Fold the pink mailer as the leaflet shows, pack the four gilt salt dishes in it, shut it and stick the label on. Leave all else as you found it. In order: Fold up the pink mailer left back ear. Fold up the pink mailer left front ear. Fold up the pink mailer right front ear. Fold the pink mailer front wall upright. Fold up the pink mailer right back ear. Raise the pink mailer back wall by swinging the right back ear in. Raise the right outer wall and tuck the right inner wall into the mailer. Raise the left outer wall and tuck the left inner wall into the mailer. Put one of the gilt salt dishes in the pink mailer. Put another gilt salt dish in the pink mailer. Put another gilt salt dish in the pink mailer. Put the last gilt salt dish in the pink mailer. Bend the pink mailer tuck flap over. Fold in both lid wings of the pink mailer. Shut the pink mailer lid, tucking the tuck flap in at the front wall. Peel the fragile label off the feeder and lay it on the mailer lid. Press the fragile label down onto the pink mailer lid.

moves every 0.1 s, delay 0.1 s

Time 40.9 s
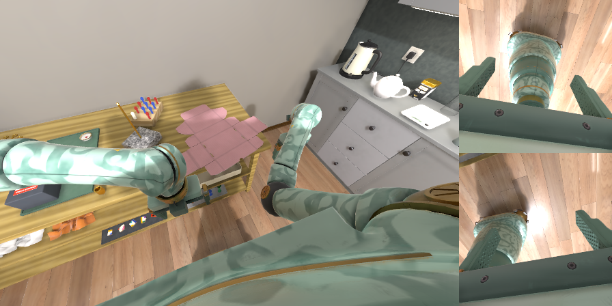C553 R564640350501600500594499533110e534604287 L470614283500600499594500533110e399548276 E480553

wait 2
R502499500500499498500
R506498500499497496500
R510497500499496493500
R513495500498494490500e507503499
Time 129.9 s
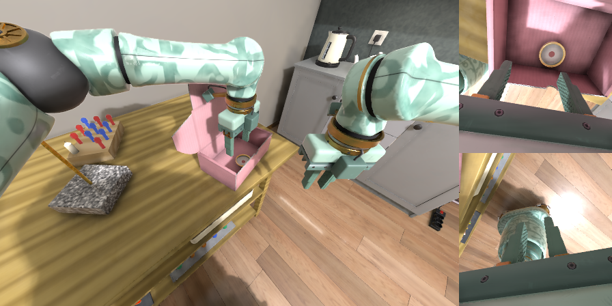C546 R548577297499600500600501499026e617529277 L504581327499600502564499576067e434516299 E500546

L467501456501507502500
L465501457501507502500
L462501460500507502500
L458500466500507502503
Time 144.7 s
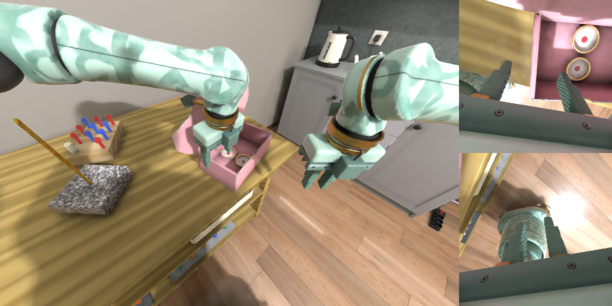C546 R548577297499600500600501499026e617529277 L491581318491599510572500569067e427510296 E500546

L461500461493511494500
L455499470496514497500e446514480
L450498479498516500500
L446497487498518501500
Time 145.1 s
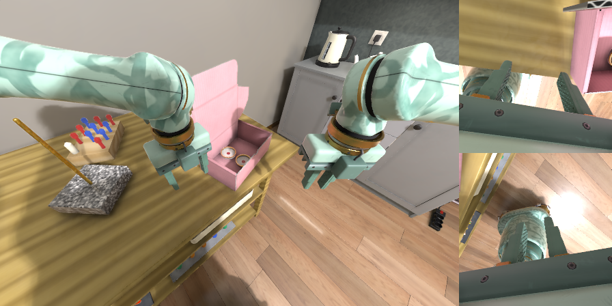C546 R548577297499600500600501499026e617529277 L472580301500600501584499554067e398515286 E500546

L457498492499514501500
L479499496
L495500499499502501500
hold
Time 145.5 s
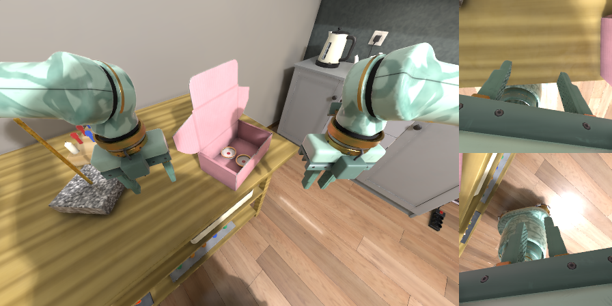C546 R548576297500600500600500499026e618529277 L458579298501600501592499540067e388518279 E500546

hold
B500497502
B502486508
B504471518
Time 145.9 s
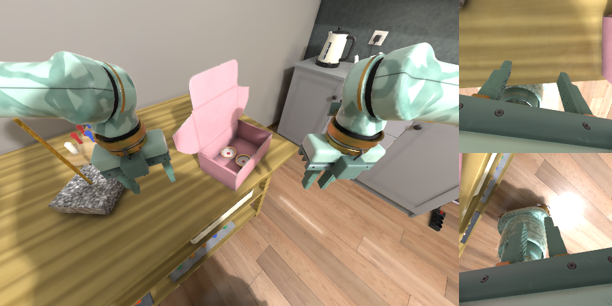C546 R548576297500600500600500499026e618529277 L458579298500600500592500539067e388518279 E500546

B506457526
B508448532
B509445534
B509446533
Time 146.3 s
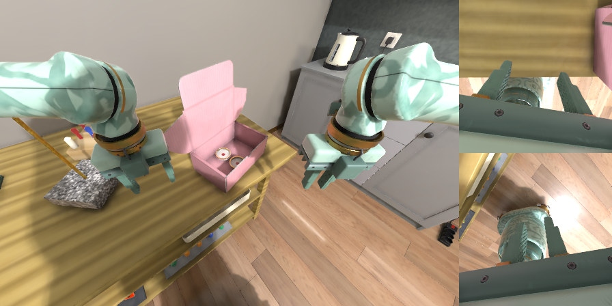C546 R548577297500600500600500499026e617529277 L458579298500600500592500540067e388518279 E500546

B507453529
B505464523
B503477514
hold
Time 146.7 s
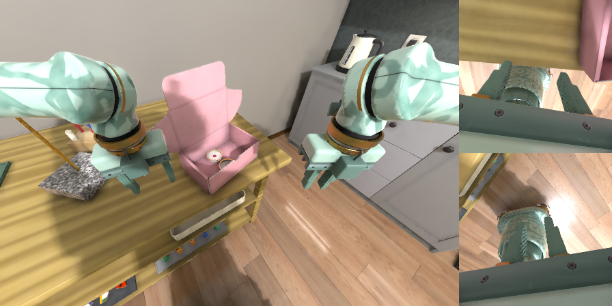C546 R548577297499600500600501499026e617529277 L457579298500600500592501540067e387518279 E500546

hold
hold
hold
hold
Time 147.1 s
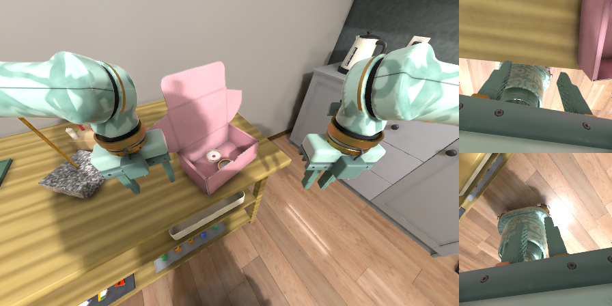C546 R548576297500600500600500499026e618529277 L458579298500600500592500540067e388518279 E500546

L478500499500503500500
L454500498500506500500
L445500496500507500500
L446500496500508501500
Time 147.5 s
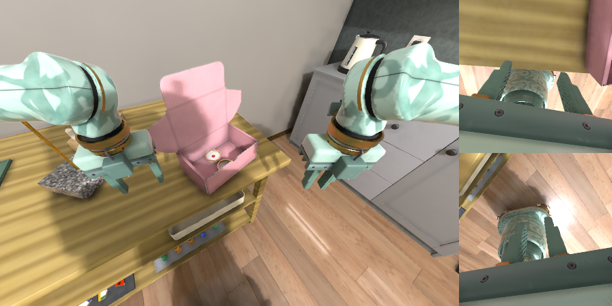C546 R548577297499600500600501499026e617529277 L448579298500600500593500536067e380521272 E500546

L447500497500508501500
L447500498500507501504
L446500497500507501500
L447500497500508501500
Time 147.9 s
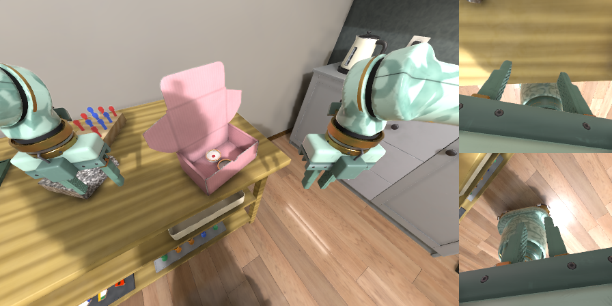C546 R548577297499600500600501499026e617529277 L425579297501600500597500525069e367530253 E500546

L446500497500508501500
L446500497500507501500
L446501497500507501500
L447500497500507501500
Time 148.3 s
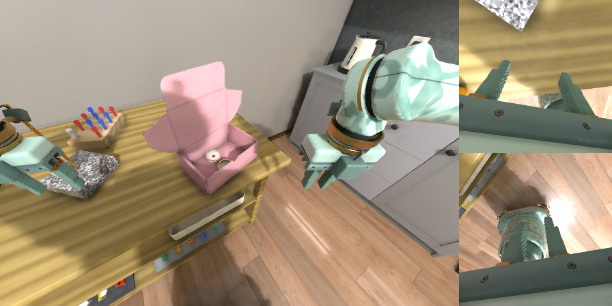C546 R548577297499600500600501499026e617529277 L402580296501600500599499513071e362537236 E500546

L447500496500507501500
L446500496500508501505
L446500495500508501500
L446500495501507501500
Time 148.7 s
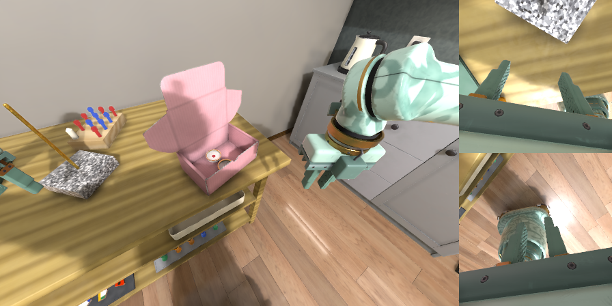C546 R548577297499600500600501499026e617529277 L379580295501600500600499502075e362541226 E500546

L446499495501507502500e501505493
L447499495500507501504e501504498
L447500495500508501500e501502502
L446500494500508501500e501499505
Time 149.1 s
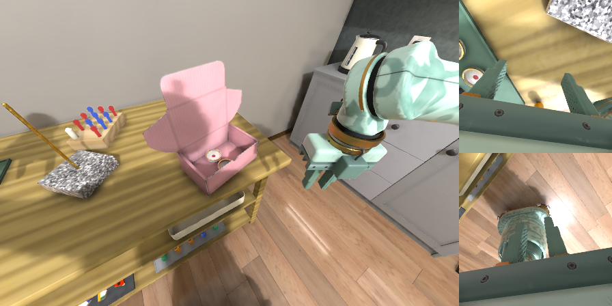C546 R548576297499600500600501499026e617528277 L356579293501600500600499491080e362542223 E500546

L446499494500507501500
L447499495500507502500
L447501495500508502500
L449505495501507501500
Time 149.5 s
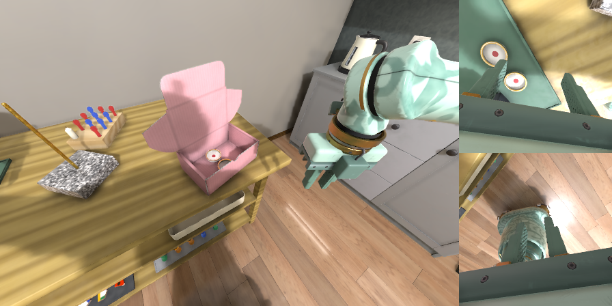C546 R548576297499600500600501499026e617528277 L332579291501600500598499480080e362541226 E500546

L458517496501505501500
L468529497500504502500
L481537498e500500510
L492538500e500502503
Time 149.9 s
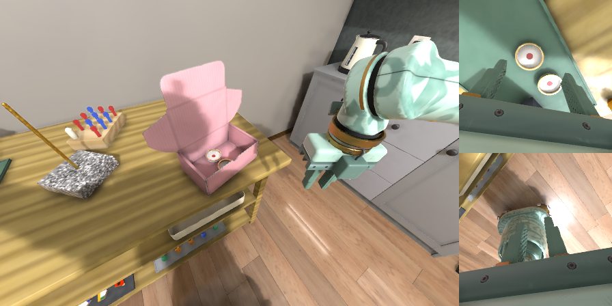C546 R548576297500600500600500499026e617528277 L314587289501600500596499472080e362538235 E500546

L497524500e500502500
L499508500
hold
hold
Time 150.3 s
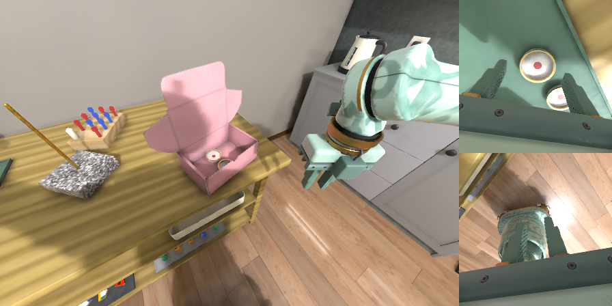C546 R548577297500600500600500499026e617529277 L312598289500600500596500471080e362540237 E500546

L503508499
L505518498
L503520497
L501516498
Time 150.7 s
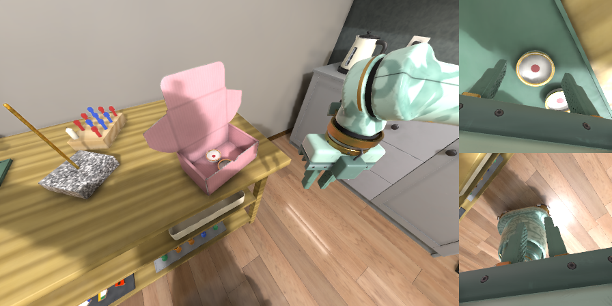C546 R548577297500600500600500499026e617529277 L313602289500600500596500471080e362540235 E500546

L501508500
L500502500
hold
hold
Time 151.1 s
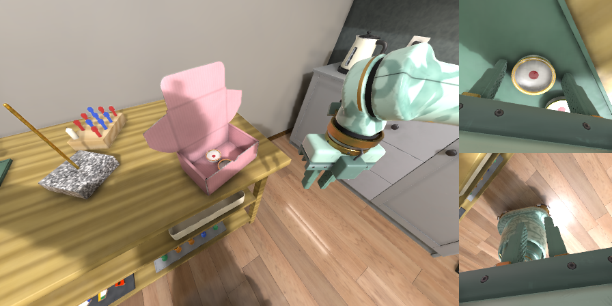C546 R548577297500600500600500499026e617529277 L313607289500600500596500471080e362541236 E500546

L500499500500500500496
hold
L500500499500500500496
L500500499500500500496
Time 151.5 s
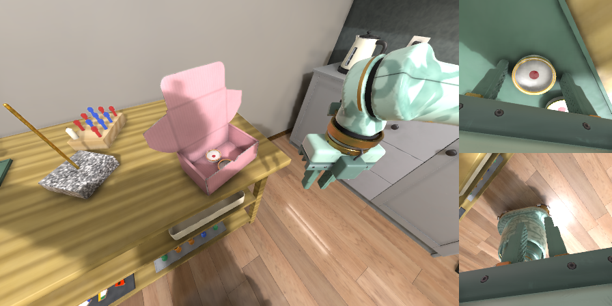C546 R548577297500600500600500499026e617529277 L313607289500600500596500471076e362541236 E500546

hold
L500499500500500500496
hold
L501500500501500500496
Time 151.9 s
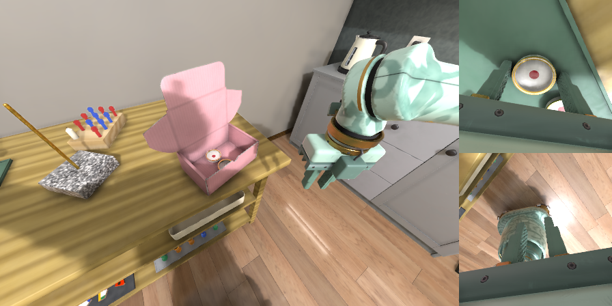C546 R548577297500600500600500499026e617529277 L313607288500600500596500471068e362541236 E500546

hold
L500499499500500500496
hold
L500500500500500500496
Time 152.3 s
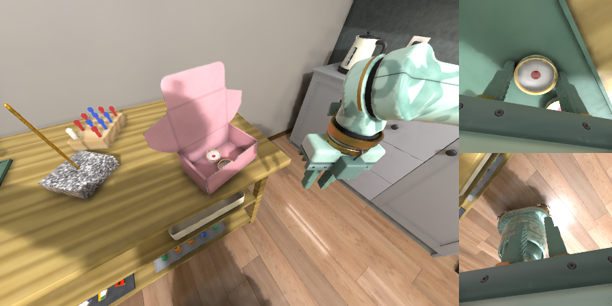C546 R548577297500600500600500499026e617529277 L313607288500600500596500471060e362541235 E500546

hold
L500500499500500500496
hold
L500500499500500500496
L500496500
L500477500
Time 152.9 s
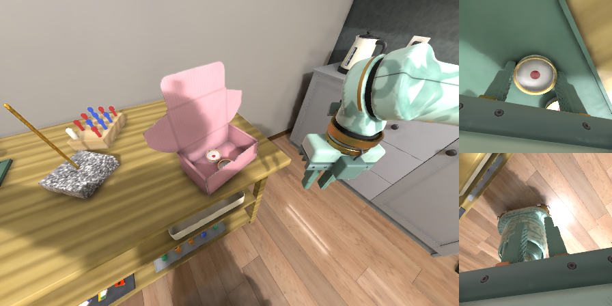C546 R548577297500600500600500499026e617529277 L313607288500600500596500471057e362541236 E500546

L501457500500501500500
L503448499500503500505
L509450499500504500500
L524463501499504500500
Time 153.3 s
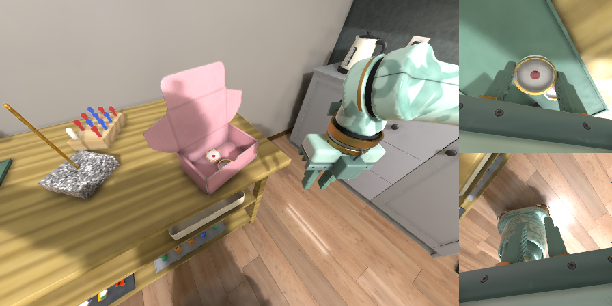C546 R548577297500600500600500499026e617529277 L314589289500600501595500469057e362539234 E500546

L539477502499504500500
L549488503500504500500
Re500500499 L553496503500504499500e500512481
L554500502500504498500
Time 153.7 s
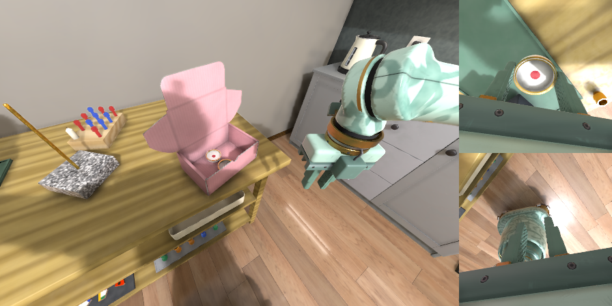C546 R548577297500600500600500499026e617529277 L331580290499600501593502463057e361541226 E500546

L555500503500504498500
L555501503499505499500
L554500503499505499500
L554500503500504499500
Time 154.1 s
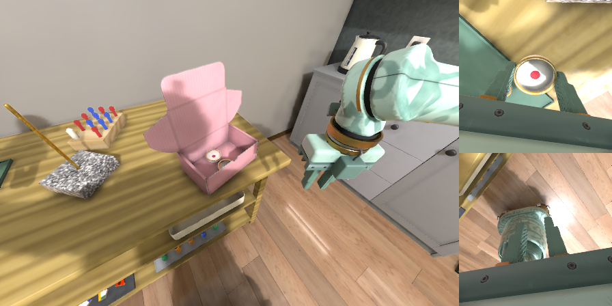C546 R548577297500600500600500499026e617529277 L355580291499600501590501457057e362544221 E500546

L555500503500504499500
L555500503500504499500
L555501503499504499500
L554501503499504499500
